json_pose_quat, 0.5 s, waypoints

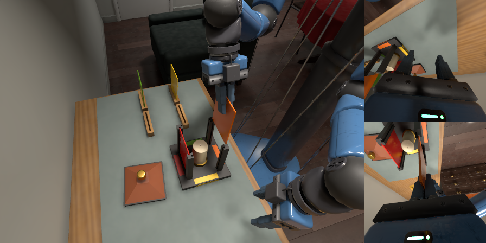R 437 165 279, -1 42 -91, -100 -4 0, 8. L 421 390 162, 29 -18 -94, 53 85 0, 56. Base. Camera 632 480 661, -16 -61 -78, -97 25 0
{"right": {"position": [0.437, 0.165, 0.279], "rotation": [0.151, -0.702, 0.678, 0.156], "gripper": 0.008}, "left": {"position": [0.421, 0.390, 0.162], "rotation": [0.167, 0.269, 0.947, -0.047], "gripper": 0.056}, "base": [0.000, 0.000, 0.000]}

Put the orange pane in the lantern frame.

{"right": {"position": [0.437, 0.165, 0.190], "gripper": 0.000}}
